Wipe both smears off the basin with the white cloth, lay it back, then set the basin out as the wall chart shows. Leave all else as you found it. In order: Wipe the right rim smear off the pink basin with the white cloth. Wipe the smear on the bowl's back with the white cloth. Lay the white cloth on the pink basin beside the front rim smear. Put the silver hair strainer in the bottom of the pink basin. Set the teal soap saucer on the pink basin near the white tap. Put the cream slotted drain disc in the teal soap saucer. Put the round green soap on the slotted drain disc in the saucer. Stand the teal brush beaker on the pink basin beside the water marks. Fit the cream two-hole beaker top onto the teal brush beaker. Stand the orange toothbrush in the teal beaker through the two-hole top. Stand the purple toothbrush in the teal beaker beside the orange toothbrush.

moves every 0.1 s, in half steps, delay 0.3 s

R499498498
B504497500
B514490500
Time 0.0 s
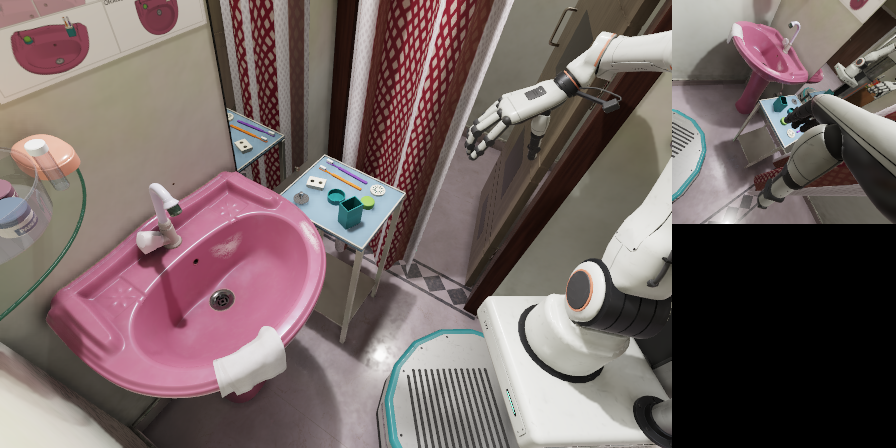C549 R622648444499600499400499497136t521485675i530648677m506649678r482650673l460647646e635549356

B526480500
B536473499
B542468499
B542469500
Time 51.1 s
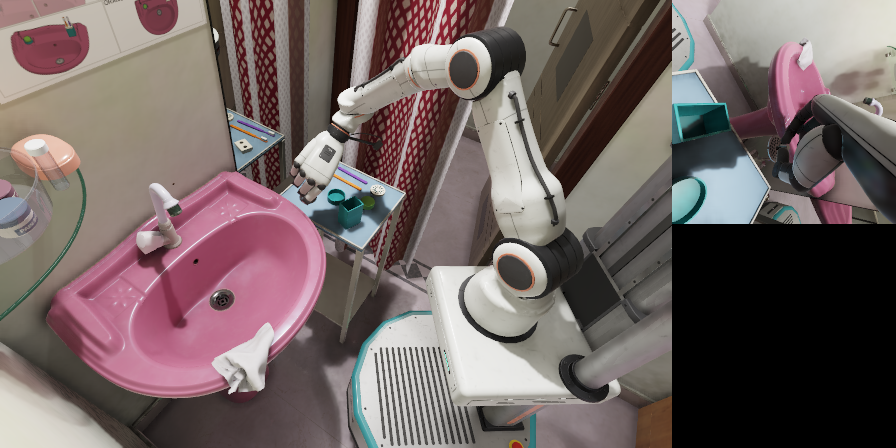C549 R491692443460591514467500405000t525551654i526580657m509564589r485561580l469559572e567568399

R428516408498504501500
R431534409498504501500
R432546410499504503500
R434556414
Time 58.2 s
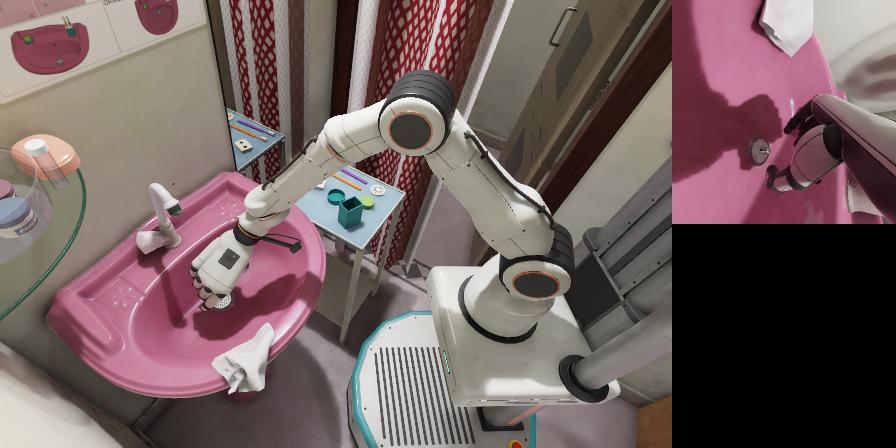C549 R439716377463590522457504410061t524514677i520630679m509562606r486557594l469555585e536577371

hold
hold
hold
hold
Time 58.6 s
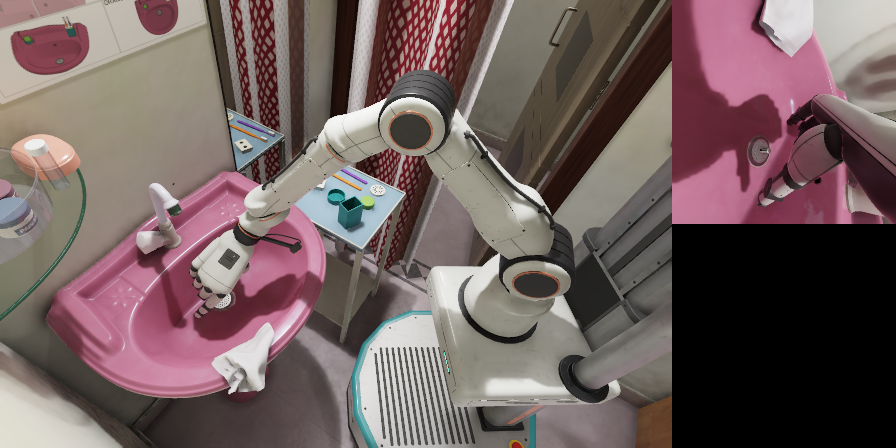C549 R439716377463590522457504410098t521486676i521648676m509562606r486557594l469555585e536577371

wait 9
R512486512500504500500t500511502i500488502
R524470525499508498500t500517502i500483502
R536454537497514499500t500515501i500485501
R544446546497516499500t500510500i500489500
R552438555499520498500t500510500i500489500
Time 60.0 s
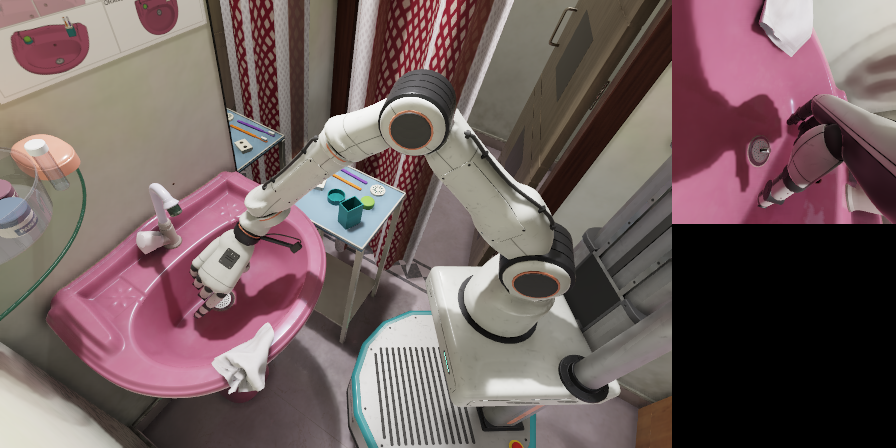C549 R440715378463590522456504410094t521488676i522644677m509562606r486557594l469555585e537576371

R558432565499522498500t500511500i500489500
R563430569499524498500t500510500i500489500
R567432572498526497500t500509500i500496500
R568438573498528497500t500498500
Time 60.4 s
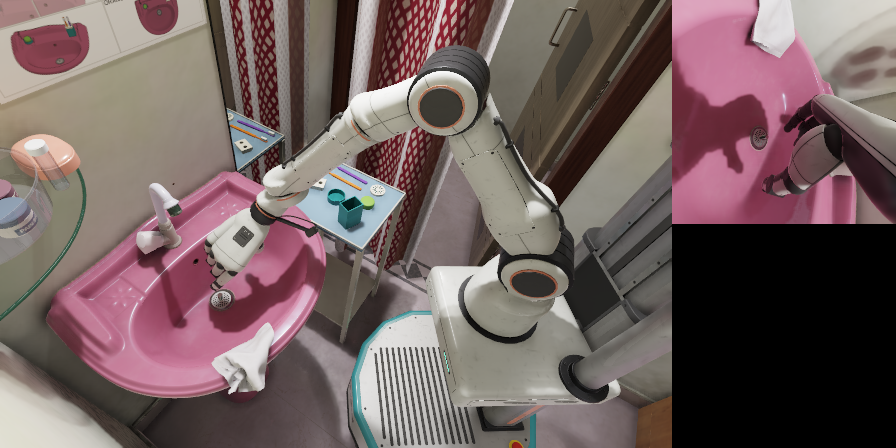C549 R449704387466591525445502416066t521506677i522624678m509562606r486557594l469555585e548566372

R570446577498528497500t500502500i500495500m500500498r500500498l501500499
R575458581498528497500t500500499i500498500m499500500r499500500l501500500
R577468584498530497500t500503500r500500501
R577482584498530497500t500501500i500499500m500500501r500500501
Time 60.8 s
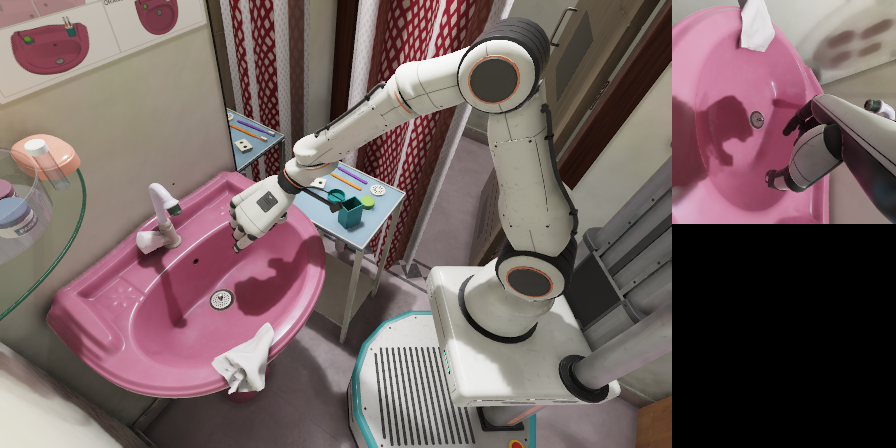C549 R463689403471591529431501428052t522516677i522616678m509562606r486557594l469555585e563556372

R578494586498532497500t500503500i500501500
R579504588498532497500
R580512585498532497500i500501500
R578516586500530496500
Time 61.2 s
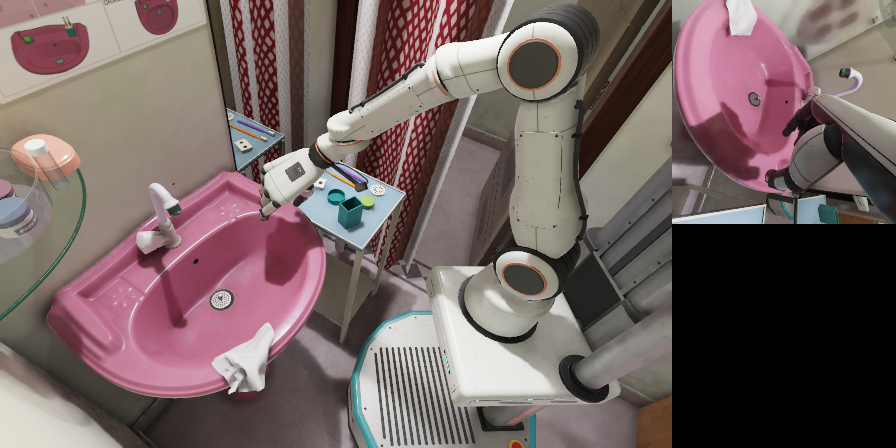C549 R480682421478592532417499444049t522517677i522613678m508562605r486557594l470555585e575551372

R578520586500530496500
R578522586498532497500
R575526585499532498500
R564534576501526497500
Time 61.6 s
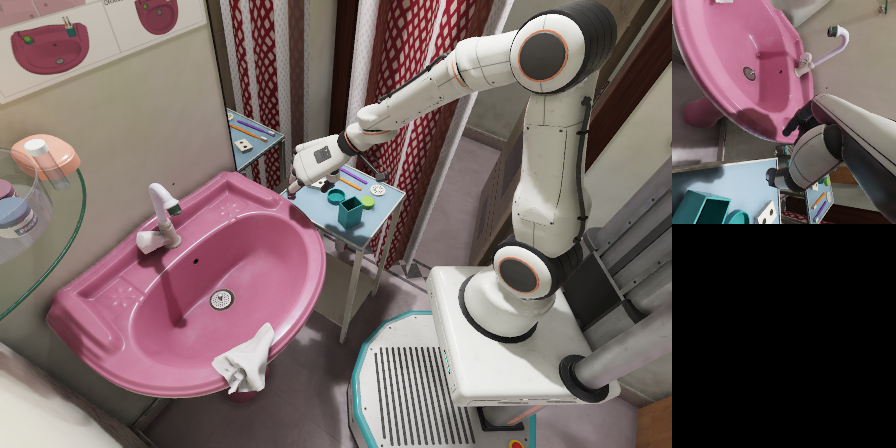C549 R497684439486593534406499465047t522519677i522614678m509562605r486557594l470555585e580551375

R554542563501520497500
R533548543501514497500
R513550522
R502534508
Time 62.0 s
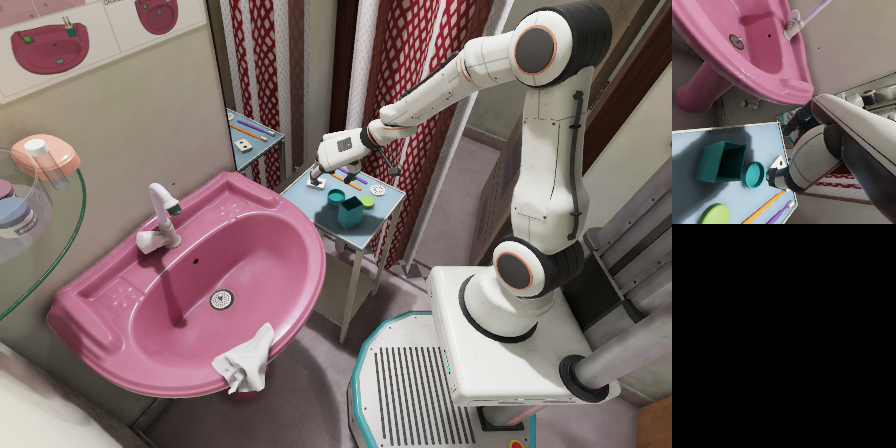C549 R513690457494594534401499486047t522519677i522614678m509562605r486557594l470555585e582553383

hold
hold
hold
R501522502
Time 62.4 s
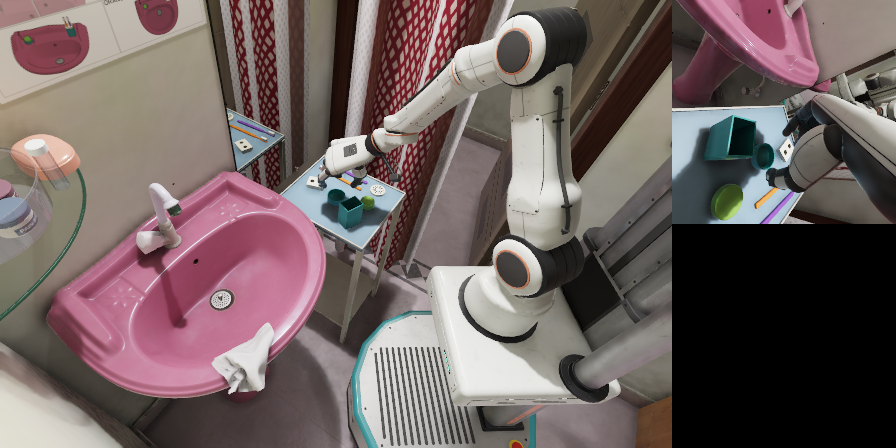C549 R518700463497594533400500491047t522519677i522614678m509562605r486557594l470555585e581558391

R501544506500502500500
R503554510501502502500
R502552511
R501542509
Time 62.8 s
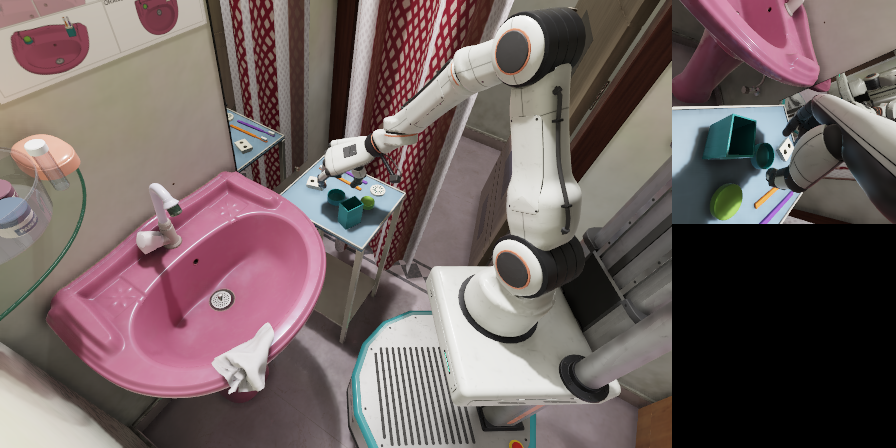C549 R518702463497594534400500492047t522519677i522614678m509562605r486557594l470555585e580559392

R500530507
R500516504
hold
hold
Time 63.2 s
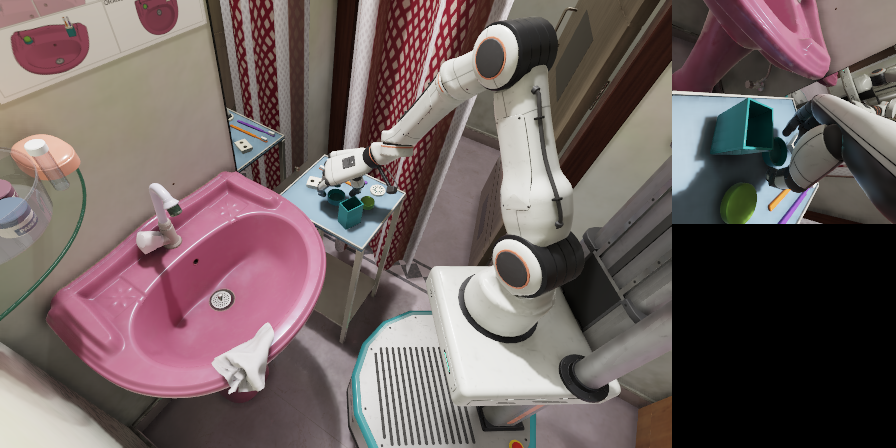C549 R518713466497594534400500492047t522519677i522614678m509562605r486557594l470555585e577565400

hold
hold
hold
hold
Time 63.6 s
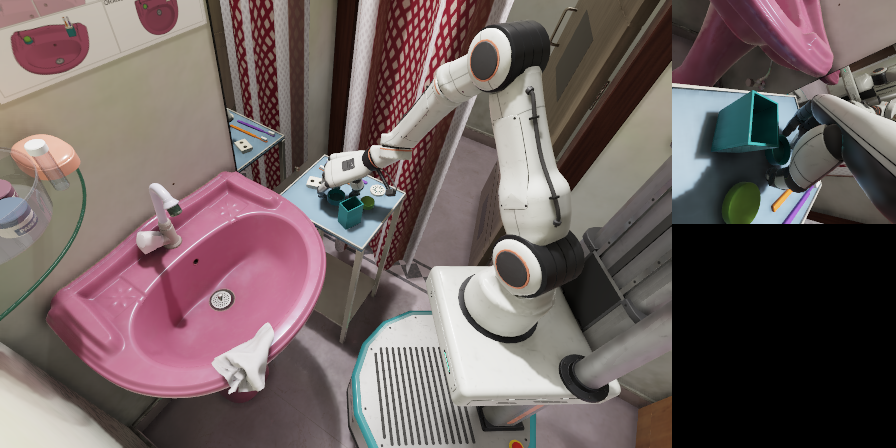C549 R518715467497594534400500492047t522519677i522614678m509562605r486557594l470555585e576567401

R501498497
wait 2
R499498498t500503500i500497500
Rt500505500i500495500
Rt500505500i500495500
Rt500504500i500495500
Rt500504500i500494500
Rt500504500i500494500
Rt500504500i500494500
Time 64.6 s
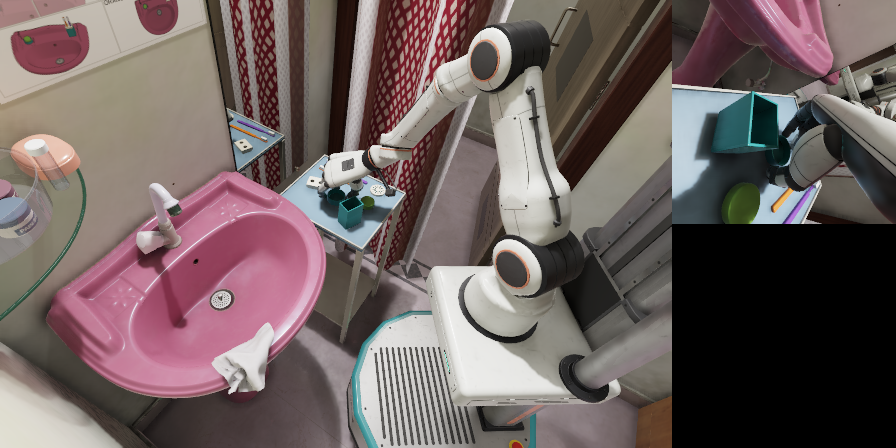C549 R518715466497594534400500492041t522524677i522609678m509562605r486557594l470555585e576567401

Ri500496499
Rt500507499i500493498m500500497r500500497l500501497
Rt501512498i501489498m500499495r500500496l501500496
Rr500500496l501501496
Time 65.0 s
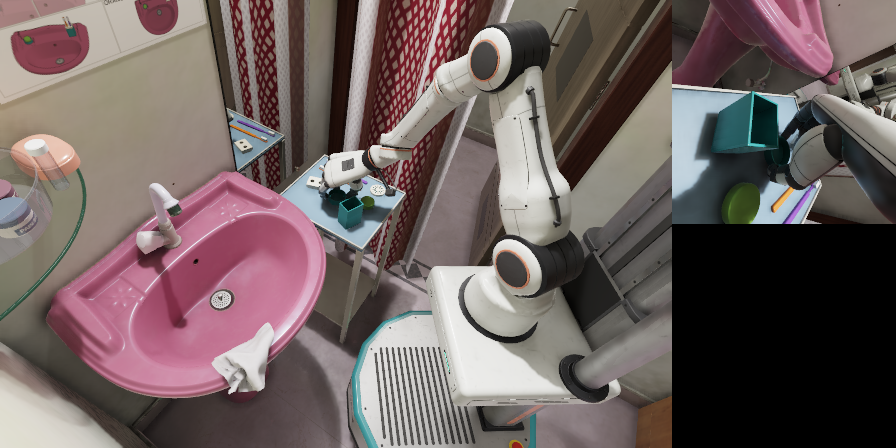C549 R518715466497594534400500492035t521526677i522604679m509562605r486557594l470555585e576567401

Rt501512498i501488498m500500495r500500496l501501496
Rm500500495r500500496l501501496
Rm500500496r500501496l500501497
Rm500500496r500501496l500501497
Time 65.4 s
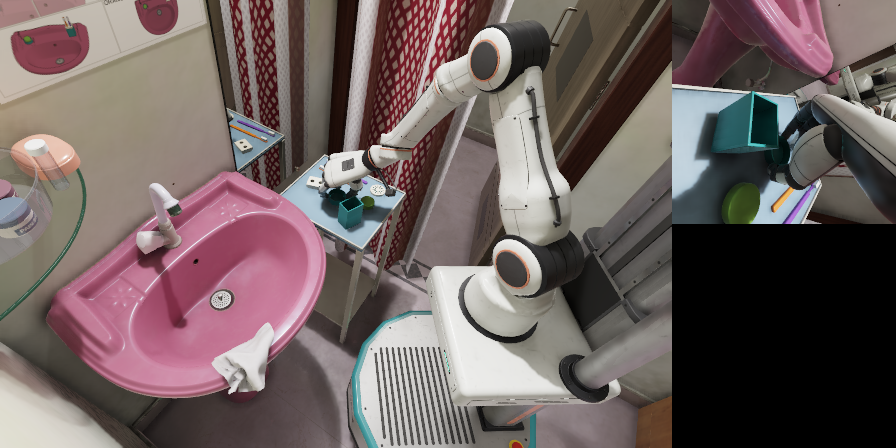C549 R518715467497594534400500492033t522528677i521604678m509561600r486557589l470556580e576567401

R501496497m500500496r500501496l500501497
R501480497t500511498m500500496r499501496l500501497
R501460497m500501497l500501497
R499440491m500501497r499502498l500501498
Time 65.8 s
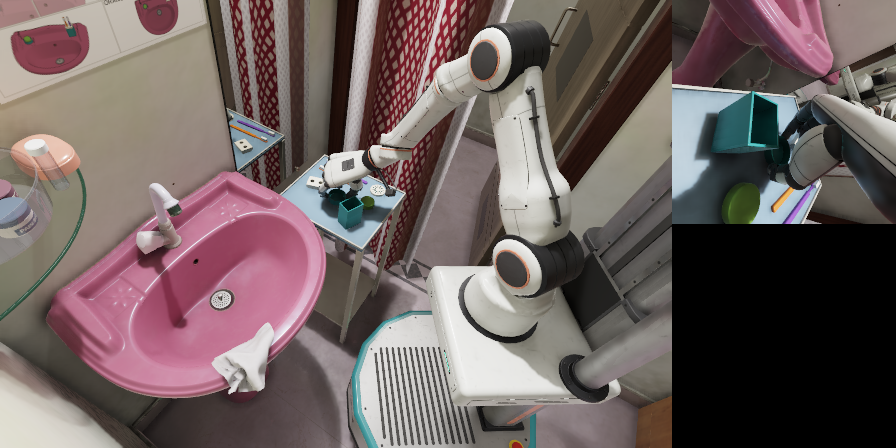C549 R518715466497594534400500492033t522528677i521604678m509562594r486558584l470558576e576567401

R492428479
R473430451499496498500m500502499r500502499
R457442421499492498500
R446448407500490500500
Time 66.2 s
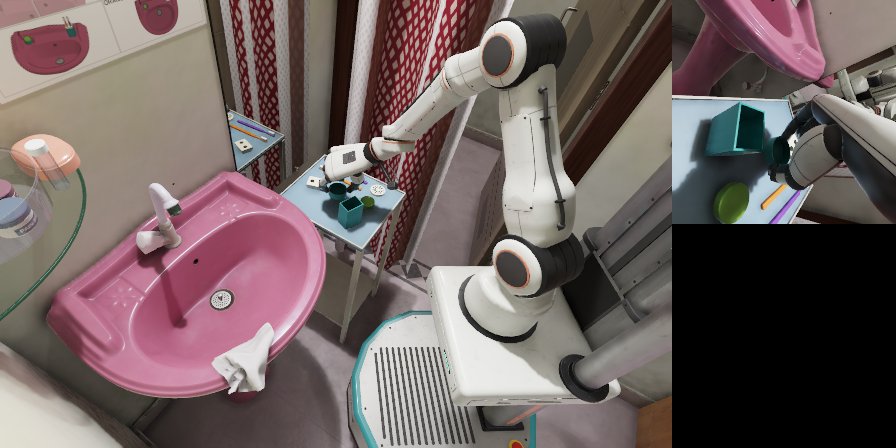C549 R518706465497594535400499492034t522528676i521603678m509562590r486559580l469559572e578562396

R445450402500490500500
R444452400500490500500
R444454400498488501500
R444456400497488499500
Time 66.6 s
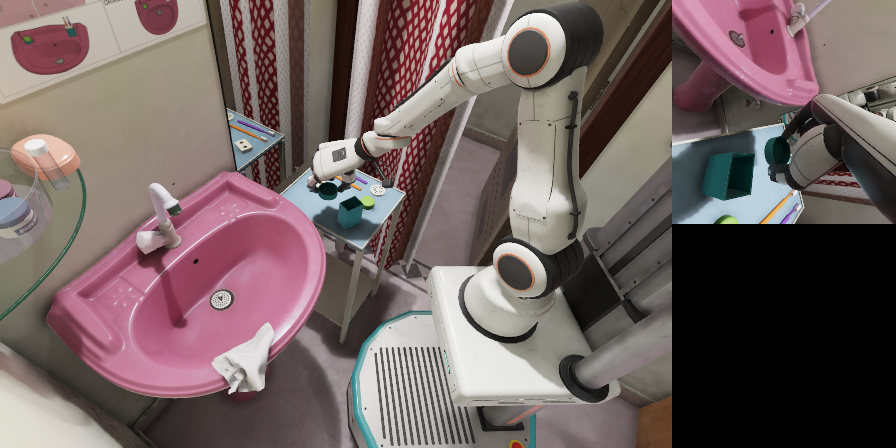C549 R508693449495594535401500487035t521528676i521603678m509564589r486561580l469559572e580554382

R443456399497488499500
R443456401498488501500
R440458401498486501500
R437460403498486501500
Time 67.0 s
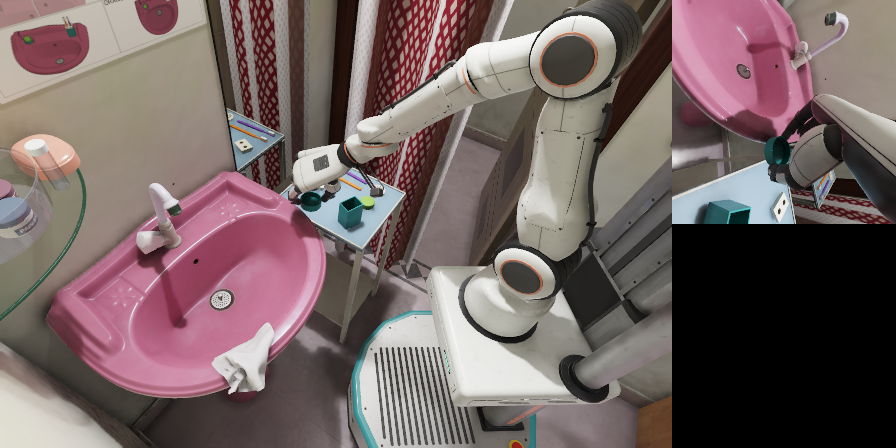C549 R496683428493594534402501479035t521528676i521603678m509564589r486561580l469559572e582548367

R434462407498488501500
R431466406497486502500
R428468408497486502500
R424474413498486501500
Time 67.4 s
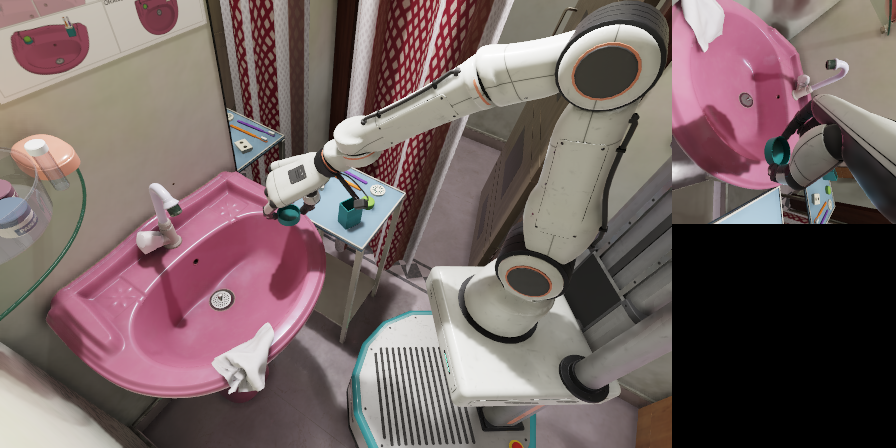C549 R482674406490594534405501470035t521528676i521603678m509564589r486561580l469559572e585546358

R416476415498486501500
R408484422498486501500
R401490429498488501500
R397496438498490501500
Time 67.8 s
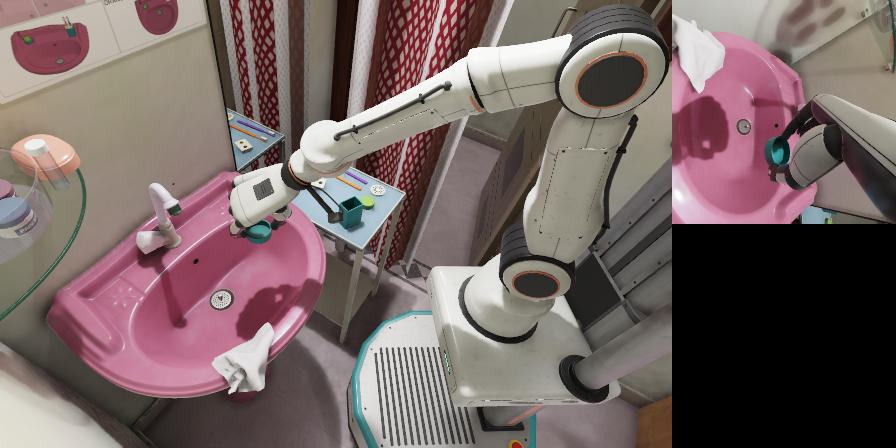C549 R465669387487594533408501461035t521528676i521603678m509564589r486561580l469559572e582546355

R391500444498490504500
R390504450498490504500
R389508452498490504500
R389510455498492504500
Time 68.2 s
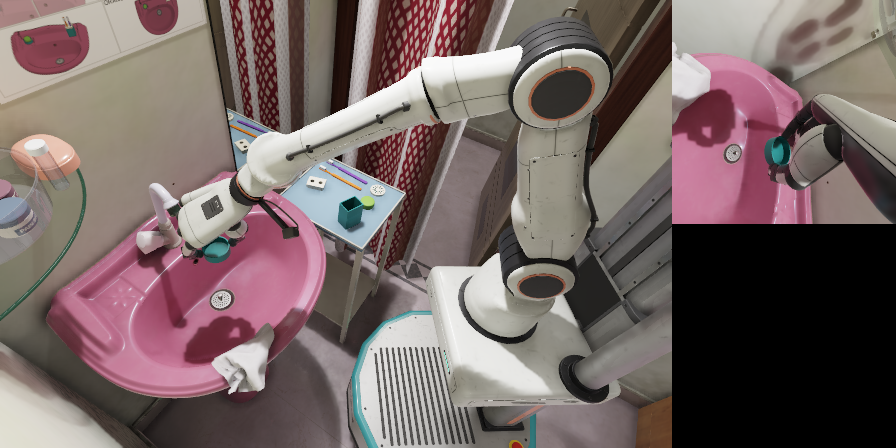C549 R443667372485594531411502454035t521528676i521603678m509564589r486561580l469559572e568550354

R387512456499492503500
R388512458499492503500
R392516460499494505500
R408532467499494505500
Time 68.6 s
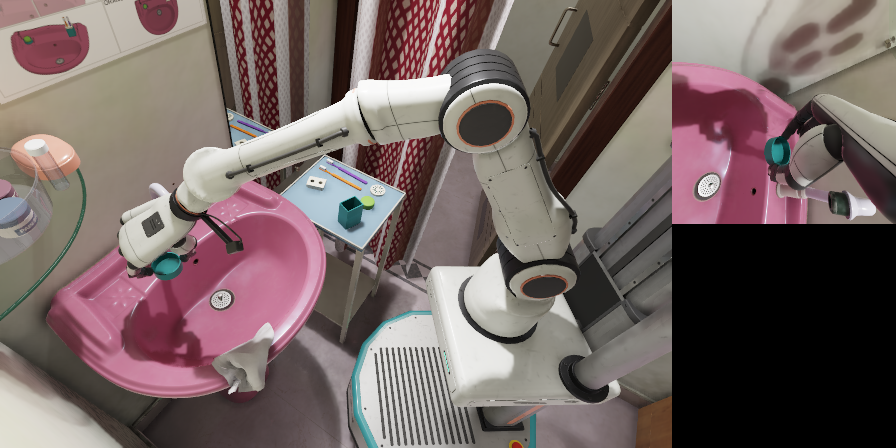C549 R418670362484594530415502448035t521528676i521603678m509564589r486561580l469559572e550561354

R427548479
R455556492
R482552501499498505500
R496530505
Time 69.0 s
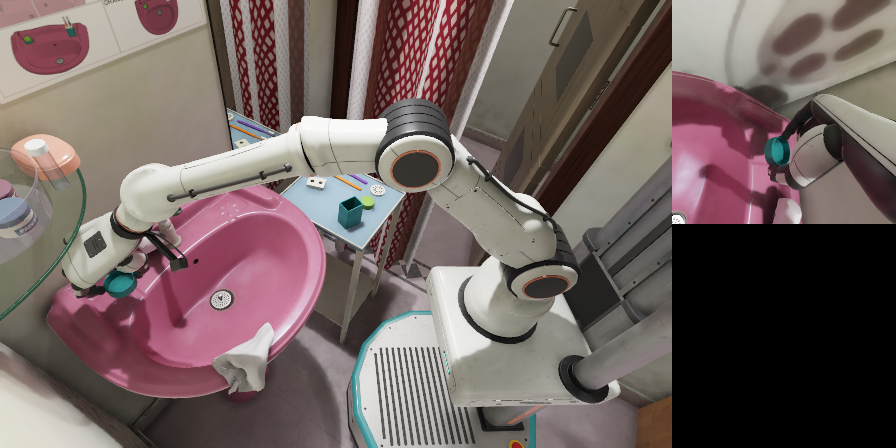C549 R397675354483594529417502444035t521528676i521603678m509564589r486561580l469559572e532577352

Rt499511498i502488498
R500500504
hold
hold
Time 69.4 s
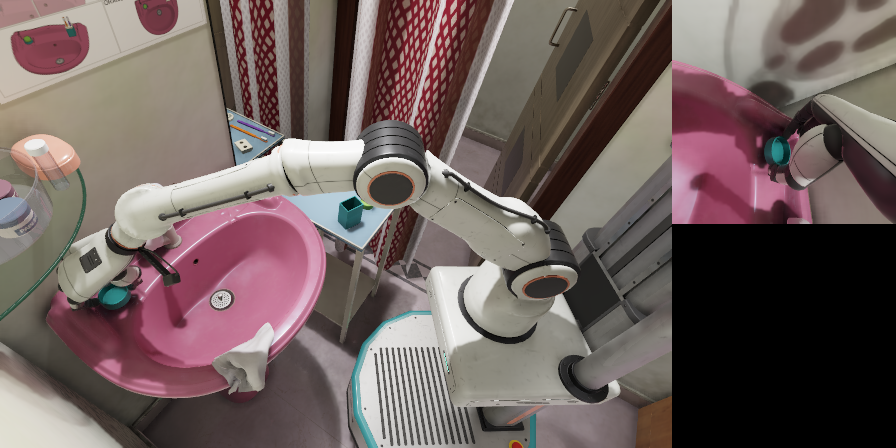C549 R392684353481594529418501443035t521528676i521603678m509564589r486561580l469559572e526586352

hold
R504498502
hold
R502496503
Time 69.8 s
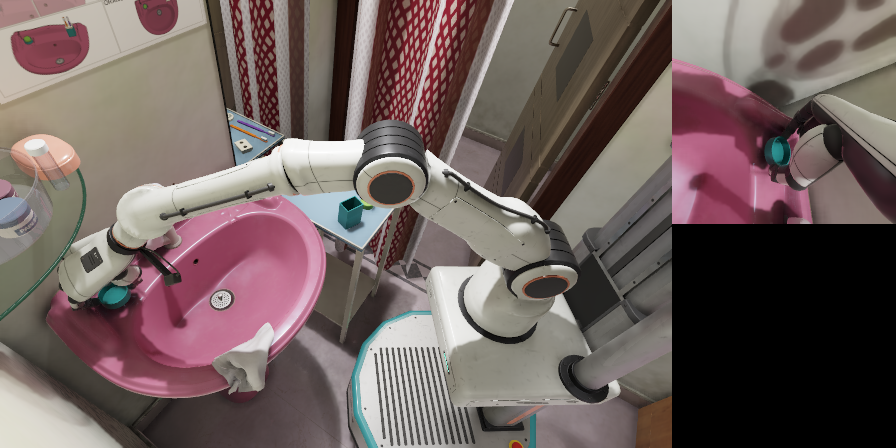C549 R392685354481594528418500443035t520528676i522603678m509564589r486561580l469559572e526586352

R501498502
Rt502511498
hold
R502498499
